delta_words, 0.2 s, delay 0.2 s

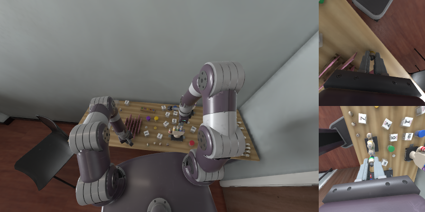R 147 644 354, 0 100 -1, 9 1 100, 16. L -253 877 304, 0 100 0, -85 0 -52, 17. Base. Camera 899, 0 79 61, 100 0 0

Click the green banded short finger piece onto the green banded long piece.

R left 5 down 28 near 1 cw 1 close 16 L right 0 close 17 B500500500
